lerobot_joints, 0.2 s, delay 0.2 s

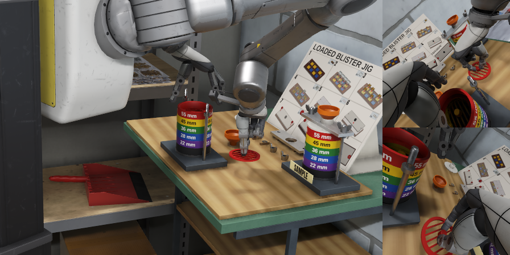R joints 93 45 -115 113 -148 41 -84, 545 -94 81, 0 0 -100, 89 46 0, 1, tips 17 38 134, 17 62 135, 7 48 70, -11 45 61. L joints 43 43 -57 135 34 -81 49, 517 60 178, 0 0 -100, -80 60 0, 104, tips 9 10 133, 25 -111 135, 7 -112 135, -11 -112 131. Torso joints 820. Base. Camera -668 -1013 685, 69 63 -34, 69 -72 6
{"right_j1.pos": 93.2, "right_j2.pos": 44.8, "right_j3.pos": -115.3, "right_j4.pos": 113.3, "right_j5.pos": -147.8, "right_j6.pos": 40.8, "right_j7.pos": -83.7, "right_grip.pos": 1, "right_thumb_x.pos": 16.5, "right_thumb_y.pos": 37.8, "right_thumb_z.pos": 133.5, "right_index_x.pos": 17.2, "right_index_y.pos": 62.0, "right_index_z.pos": 135.0, "right_middle_x.pos": 7.1, "right_middle_y.pos": 47.8, "right_middle_z.pos": 69.8, "right_ring_x.pos": -10.6, "right_ring_y.pos": 44.7, "right_ring_z.pos": 61.4, "left_j1.pos": 43.0, "left_j2.pos": 43.3, "left_j3.pos": -56.6, "left_j4.pos": 134.9, "left_j5.pos": 34.4, "left_j6.pos": -81.4, "left_j7.pos": 49.2, "left_grip.pos": 100, "left_thumb_x.pos": 8.8, "left_thumb_y.pos": 9.8, "left_thumb_z.pos": 133.1, "left_index_x.pos": 24.9, "left_index_y.pos": -111.4, "left_index_z.pos": 135.2, "left_middle_x.pos": 6.6, "left_middle_y.pos": -111.9, "left_middle_z.pos": 135.3, "left_ring_x.pos": -10.9, "left_ring_y.pos": -111.9, "left_ring_z.pos": 131.2, "t1.pos": 820.4, "forward.pos": 0.0, "left.pos": 0.0, "turn_left.pos": 0.0}

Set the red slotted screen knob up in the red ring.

{"right_j1.pos": 106.1, "right_j2.pos": 39.0, "right_j3.pos": -118.0, "right_j4.pos": 106.4, "right_j5.pos": -130.3, "right_j6.pos": 34.3, "right_j7.pos": -89.1, "right_grip.pos": 0, "right_thumb_x.pos": 17.7, "right_thumb_y.pos": 52.9, "right_thumb_z.pos": 128.4, "right_index_x.pos": 20.1, "right_index_y.pos": 47.1, "right_index_z.pos": 129.5, "right_middle_x.pos": 7.1, "right_middle_y.pos": 48.2, "right_middle_z.pos": 67.7, "right_ring_x.pos": -10.6, "right_ring_y.pos": 46.8, "right_ring_z.pos": 60.2, "left_j1.pos": 44.7, "left_j2.pos": 47.8, "left_j3.pos": -50.8, "left_j4.pos": 129.5, "left_j5.pos": 40.3, "left_j6.pos": -78.1, "left_j7.pos": 47.1, "left_grip.pos": 100, "left_thumb_x.pos": 8.8, "left_thumb_y.pos": 9.6, "left_thumb_z.pos": 133.2, "left_index_x.pos": 24.7, "left_index_y.pos": -111.3, "left_index_z.pos": 135.4, "left_middle_x.pos": 6.6, "left_middle_y.pos": -111.9, "left_middle_z.pos": 135.3, "left_ring_x.pos": -10.8, "left_ring_y.pos": -112.1, "left_ring_z.pos": 131.2, "t1.pos": 820.2, "forward.pos": -0.1, "left.pos": -0.1, "turn_left.pos": 0.0}
